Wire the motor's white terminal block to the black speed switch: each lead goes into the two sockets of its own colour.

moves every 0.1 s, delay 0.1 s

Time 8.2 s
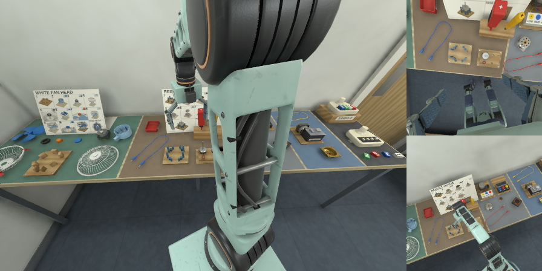C544 R485594370500600501591500542138e509501289

hold
R500497500
R500490500e500491500
R500482500e500482500
R500477500e500478500
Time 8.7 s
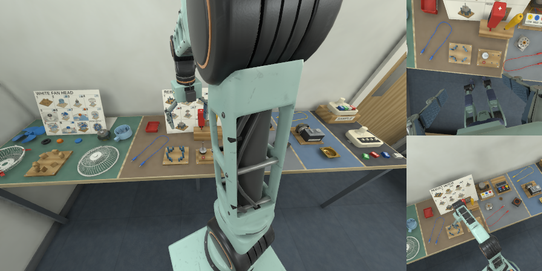C544 R485593370500600501591500542138e509501289

R500477500e500479500
R500479500e500479500
R500486500e499481501
hold
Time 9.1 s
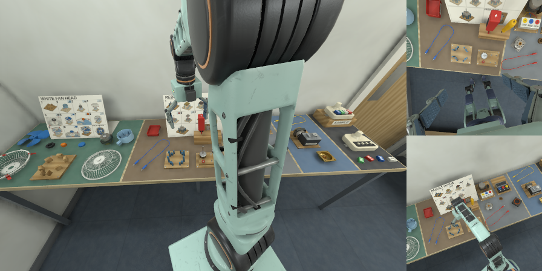C544 R485594370500600501591500542138e509501289

hold
hold
hold
hold
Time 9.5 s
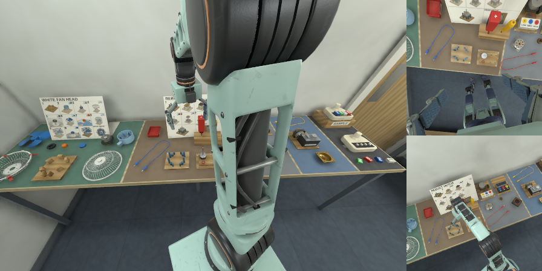C544 R484594370500600501591500542138e509501289

B501499499
B504496494
B509490486
B515483478
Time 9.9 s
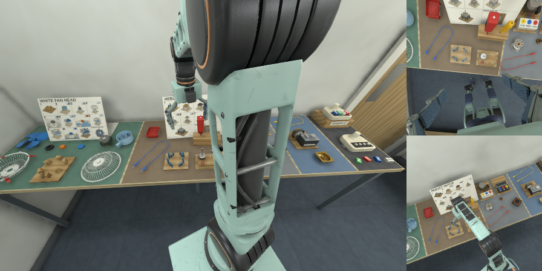C544 R485594371500600501591500542138e510501290

B520477470
B524472463
B528468457
B530465454
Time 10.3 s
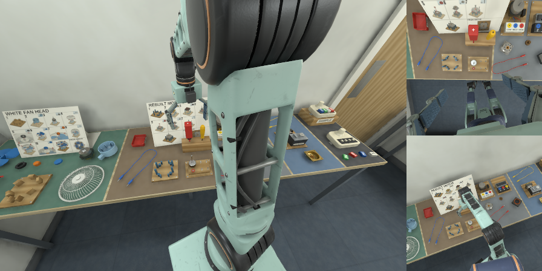C544 R485594371500600501591500542138e510501289

B530464454
B530463453
B529465455
B527469458
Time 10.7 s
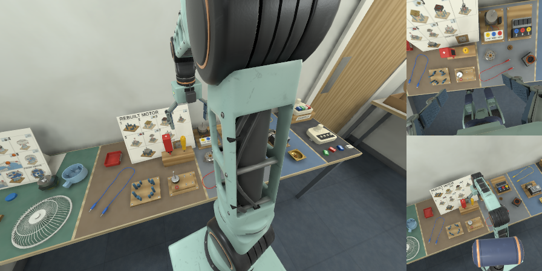C544 R485594370500600501591500542138e509501289

B523474464
B519478471
B514483478
B508490487
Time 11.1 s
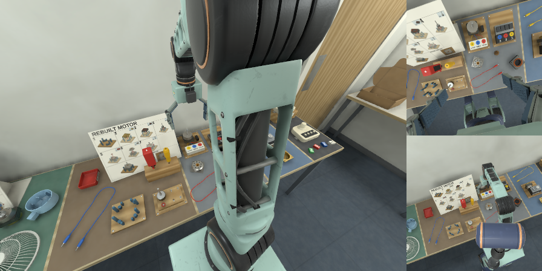C544 R484594370499600500591500542138e509501289

hold
hold
hold
hold
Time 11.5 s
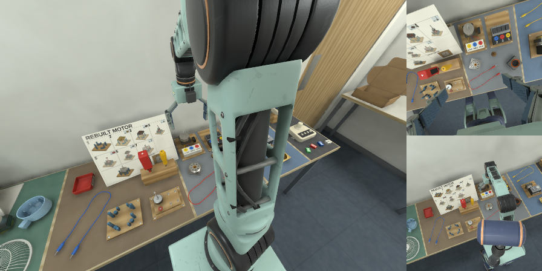C544 R485594370500600501591500542138e509501289

hold
hold
R494503496499500500460
R486507491498500499460
R473514483495500497460
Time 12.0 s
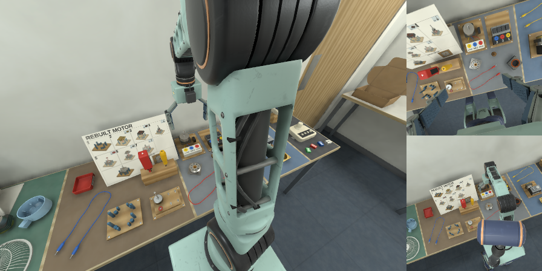C544 R483595369500600500591500542135e508501289

R462519477492500496460
R455523473489500495460
R451525470487500494460
R450526470486501494460
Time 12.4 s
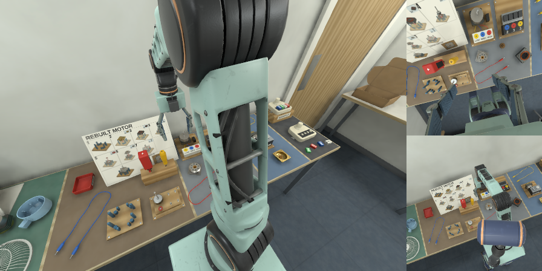C544 R466603359507599487591499542083e498505297

R450526469485501494469
R451525469485502495500
R450526469486503495500
R451526470486504495500
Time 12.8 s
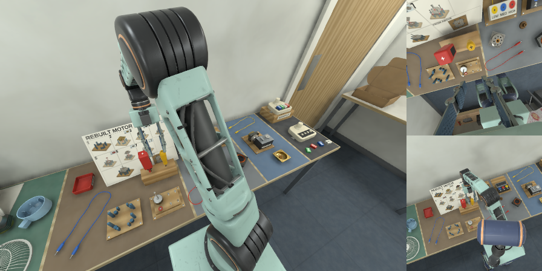C544 R444615345516593465592500540045e481516307

R451526471486505495500
R451526470485507496500
R451526470485509497500
R451527469485511497500
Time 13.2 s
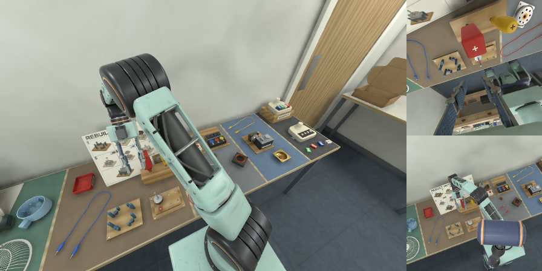C544 R423626332519581445594500533045e465533316

R452527470486512497500
R452526470488513498500
R452526470489514499500
R452525470492514500500
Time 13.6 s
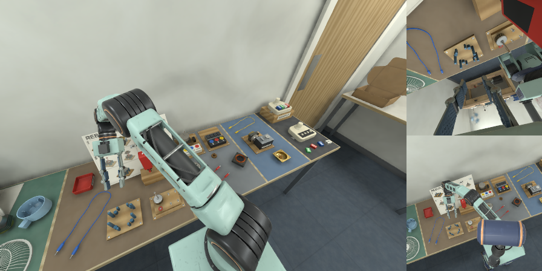C544 R402638318512568427599499516045e454553321

R451526469495513501500
R451526469497513501500e483524491
R451526469498514501500
R451526469499514501500
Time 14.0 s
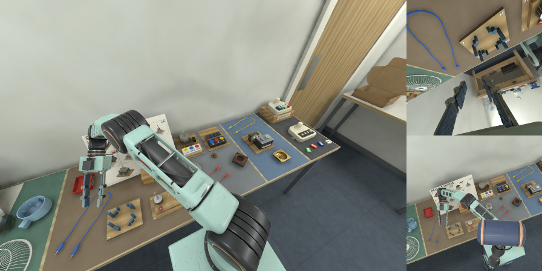C544 R382649304499561421600499498045e447565318

R451525469499514501500
R453525471500513501500
R456527473501513501500
R465528479501511501500
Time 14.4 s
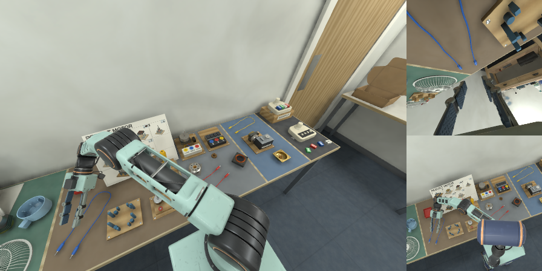C544 R361660290485560421598499480045e441576312

R475527486501508501500
R485522494501505501500
R494515499
R499507502
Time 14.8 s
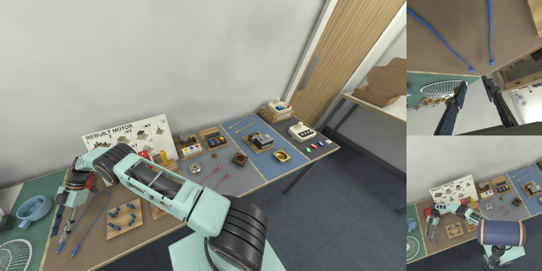C544 R352670284477560423596499471045e439585310

R500503501
hold
hold
R499503497501500500484
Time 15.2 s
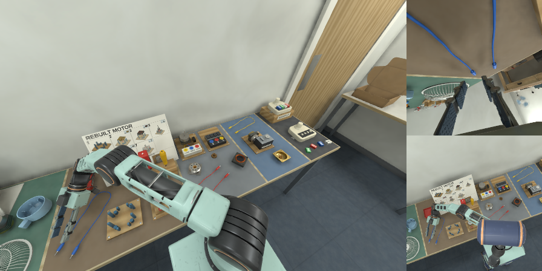C544 R352672284476560424596500470045e439585310

R498507494
R498512490
R497515488500499500500
R497514489
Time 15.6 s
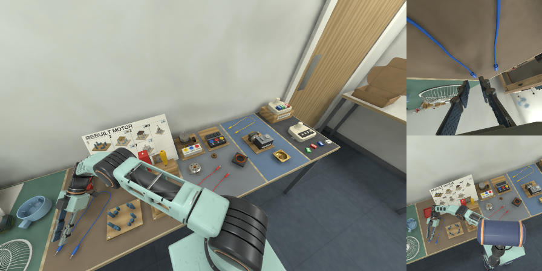C544 R351676280477561424596500471029e438588307

R499512494
R499509498
R500506499
hold
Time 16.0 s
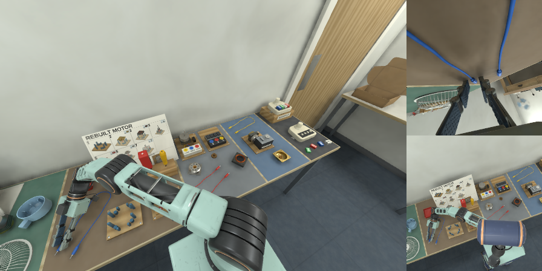C544 R351680278477560424596500471029e437592306

R500502500
hold
hold
R500502500500500500471
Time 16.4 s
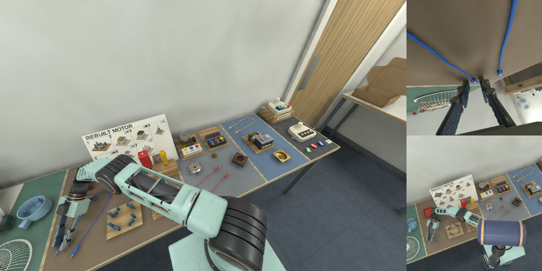C544 R351680278477560424596500471029e437592307

hold
hold
hold
hold
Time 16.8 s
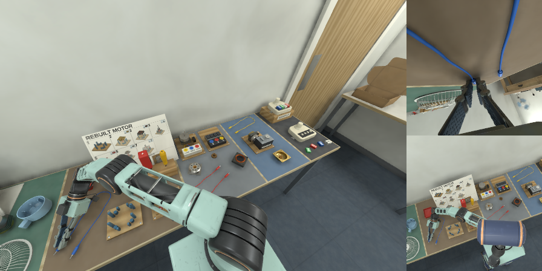C544 R351680278477560424596501471011e437592307

hold
hold
hold
R501495500
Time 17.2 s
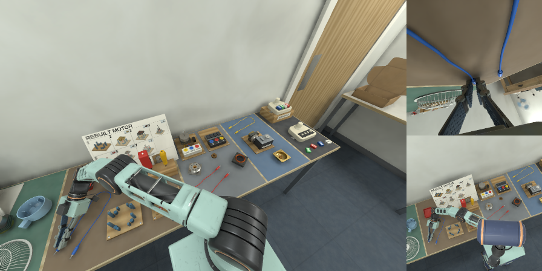C544 R351680278477560424596501471010e437592307

R502487500501499499500
R504472503504495499500
R509460507507490498500
R516447513512483498500
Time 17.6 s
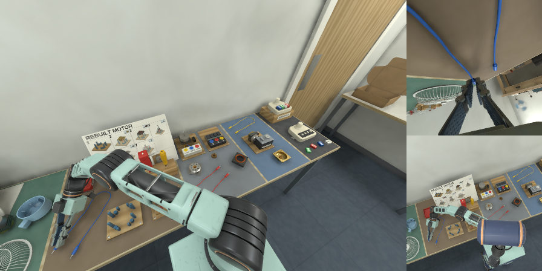C544 R353670280483565426598501478010e437582306

R522439517517477498500
R525434521520473500500
R525432523522470501500
R521431523523469503500e504460472
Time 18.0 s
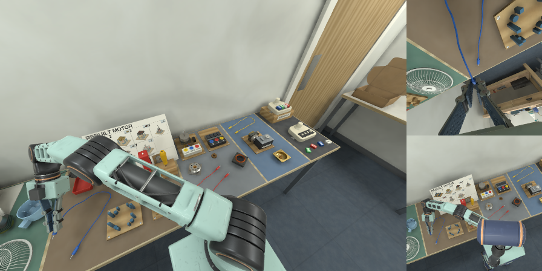C544 R363642289506584446599502516010e438562298

R515430519523468506500e507458469
R509430511521469509500e512455467
R505429503521469511500e519450465
R504429492520469513500
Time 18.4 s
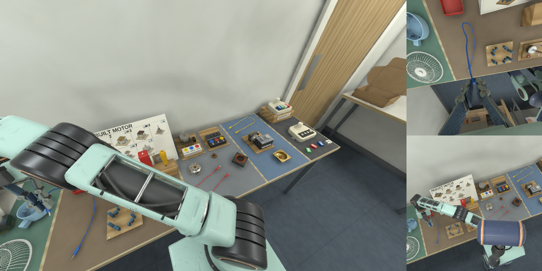C544 R367612294511597480581503559010e444541284

R504428484518468516500
R507427478515468518500
R511430476513470519500
R513429477511471520500
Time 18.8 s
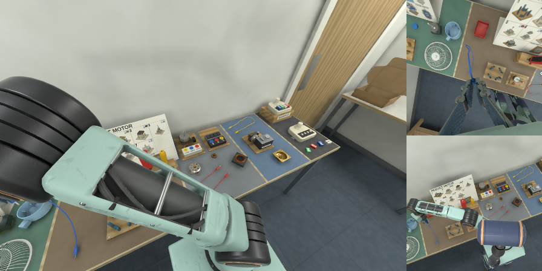C544 R371581286487599504545502589010e467515271

R514430480508475519500
R512429486506480518500
R511428491504485517500
R514429501503492515500
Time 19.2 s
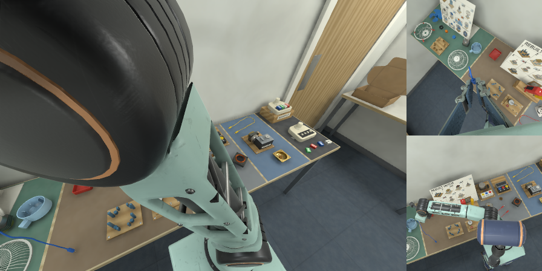C544 R376550279458591506515500599010e492502270

R518432511502497512500
R524442521501502509500
R528455528500506505500
R531471533500509500500
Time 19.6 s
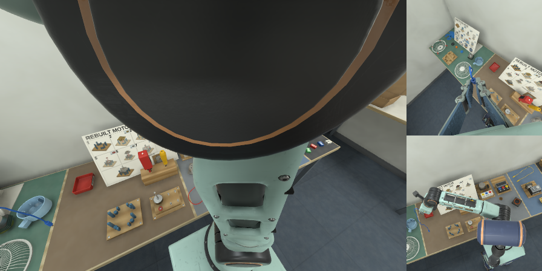C544 R387525287446584508516500599010e505499271

R534483537499512497500
R541491540499514495500
R546496540498514494500
R551497540498515493500
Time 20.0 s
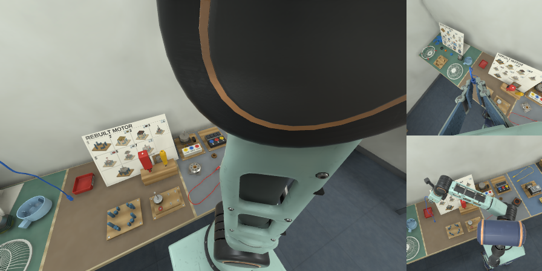C544 R404519304453587516534501594010e512498272

R555497541497516492500
R558497541497517492500
R559497540497517493500
R561497539496518493500
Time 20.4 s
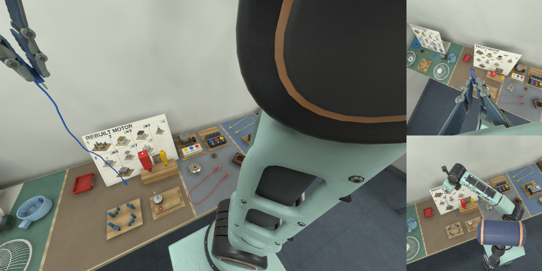C544 R428518322467592522556501583010e519498272

R564497536495519493500
R565497532495519494500e513500502
R566497528496519494500
R570497526495519495500
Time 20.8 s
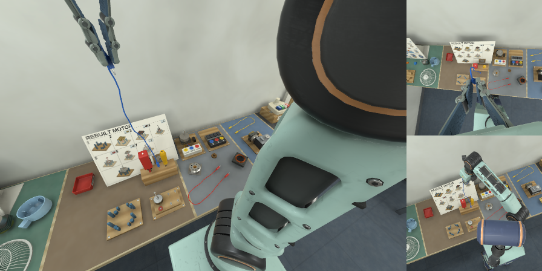C544 R457517336480596522577501564010e525498272

R571497523495521496500
R568498519496521496500
R567498516497522496500
R564498513497522497500
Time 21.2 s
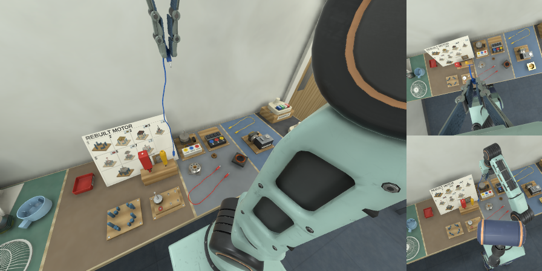C544 R487516345491598520593501537010e530498270

R562500510498523498500
R560507507497522499500
R559515503495520499500e514503494
R556529501493517499500
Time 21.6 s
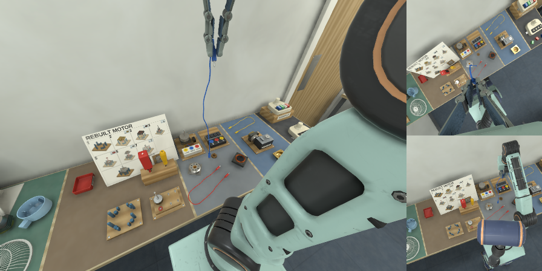C544 R513519349498599515600501505010e535499268

R552540499493515499500
R548543497493514499500
R544537496493513500500
R538521496495513500500
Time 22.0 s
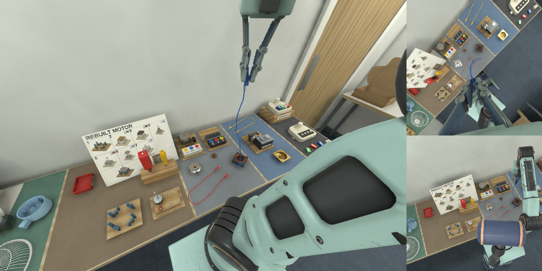C544 R535537348500600504599500484010e539500264

R533506495496513500500
R528501493498512500500
R523503493500511500500
R520512493500508499500e510503491
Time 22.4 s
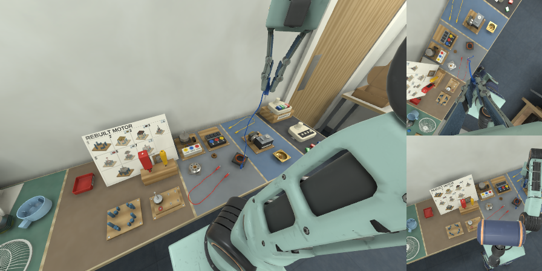C544 R548539345500600500594500466010e539500263

R518519494500505499500
R516518495
R513511496500502500500
R509505497
